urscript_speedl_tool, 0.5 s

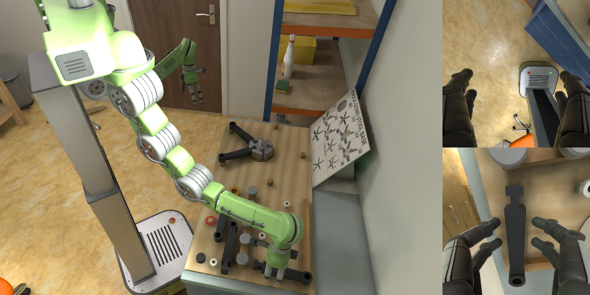R 156 937 400, 0 100 1, 31 0 95, 47, tips 19 -31 147, 18 32 147, -18 32 146, -18 -32 147. L -169 827 1246, 0 100 0, 48 0 -88, 126, tips 18 74 147, 18 -74 147, -18 -74 147, -18 74 147. Base. Camera 991, -1 70 72, 100 2 0

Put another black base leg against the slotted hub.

speedl(in_tool([0.000, 0.001, 0.022, 0.00, 0.00, 0.00]), a=5) # right
rq_move(228) # right
set_thumb([0.000, 0.011, 0.001]) # right
set_index([0.000, -0.008, 0.001]) # right
set_middle([0.000, -0.019, 0.002]) # right
set_ring([0.000, 0.014, 0.000]) # right
speedl(in_tool([0.000, 0.000, 0.000, 0.00, 0.00, 0.00]), a=5) # left
rq_move(0) # left
set_thumb([0.000, 0.000, 0.000]) # left
set_index([0.000, 0.000, 0.000]) # left
set_middle([0.000, 0.000, 0.000]) # left
set_ring([0.000, 0.000, 0.000]) # left
set_base([0.000, 0.000, 0.000])
